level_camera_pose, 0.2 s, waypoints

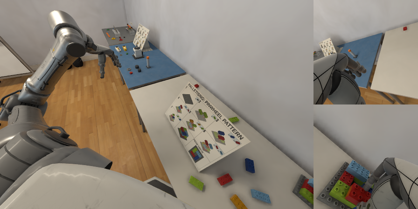R 726 614 -23, 1 100 0, 86 -1 52, 13, tips 15 30 134, 18 71 135, 7 48 68, -11 47 60. L -241 300 510, 0 100 0, -40 0 -91, 104, tips 9 10 133, 25 -112 135, 7 -113 135, -11 -113 131. Base. Camera 666, 0 75 67, 100 0 0
R681654244501600500586499552013t500500500i500500500m500500500r500500500 L440575378500600500460500409104t500500500i500500500m500500500r500500500 B500500500

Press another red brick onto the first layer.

R681656245501600500586499552000t506538483i505464483m500499501
